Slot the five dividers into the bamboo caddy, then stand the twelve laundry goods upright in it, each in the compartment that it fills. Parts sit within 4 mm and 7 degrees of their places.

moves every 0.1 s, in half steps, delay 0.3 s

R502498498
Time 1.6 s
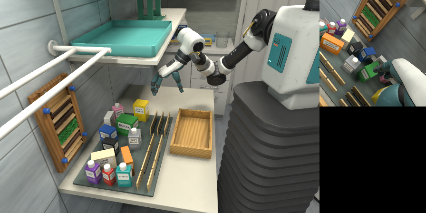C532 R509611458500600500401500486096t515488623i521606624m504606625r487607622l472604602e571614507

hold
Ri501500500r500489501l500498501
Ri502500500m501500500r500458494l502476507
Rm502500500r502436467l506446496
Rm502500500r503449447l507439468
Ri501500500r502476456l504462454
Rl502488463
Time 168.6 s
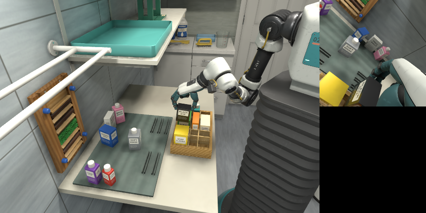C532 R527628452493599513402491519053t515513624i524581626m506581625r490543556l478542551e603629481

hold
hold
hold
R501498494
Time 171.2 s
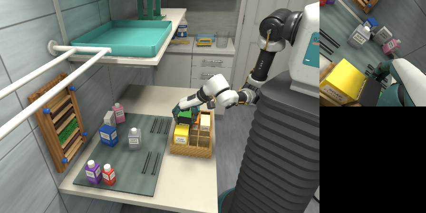C532 R528645451494599511402492519053t515513624i524581626m506581625r490543556l478542551e613629486

hold
hold
R498508502495500497500
R495520509491500493500
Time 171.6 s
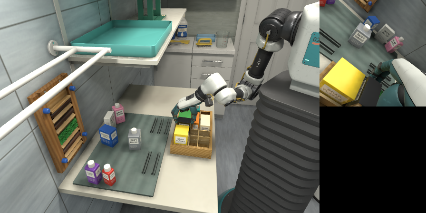C532 R527646452496600506402495519053t515513624i524581626m506581625r490543556l478542551e611627492

R496532511491500493500
R497536505
R500532500
R501522496t500514499i499494500m501493499
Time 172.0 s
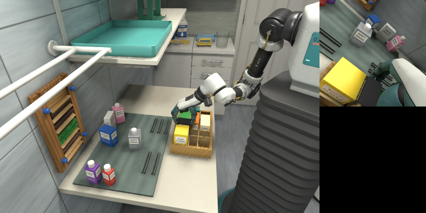C532 R527648453498600504402497519053t515513624i524581626m506581625r490543556l478542551e609626497

R502512498t500505500i500498500m500498500
R502508498t500499500i500501500m500501500
Rt500497500i500503500m499503500
Rt500495500i500505500m500505500
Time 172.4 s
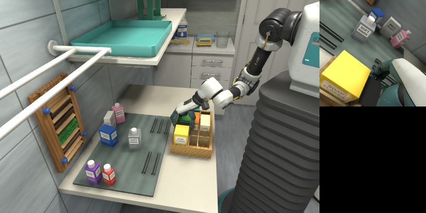C532 R527654454500600501402499519053t515513624i524581626m506581625r490543556l478542551e610625500

Rt500494500i500506500m500506500r500498503l500500503
Rt500496500i500503500m500503500r500499503l500499503
Rt500499500r500498506l501498506
R499486496l500499503
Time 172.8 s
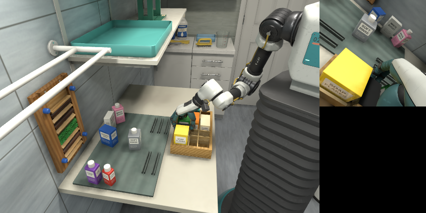C532 R527655454500600501402499519060t515509624i524584626m506584625r490543556l478542551e611625500

R500464498
R494444499t500512500i500490500m500488500r500499504l500499504
R484434501
R458442503502498502500t500511500i500490500m500488500
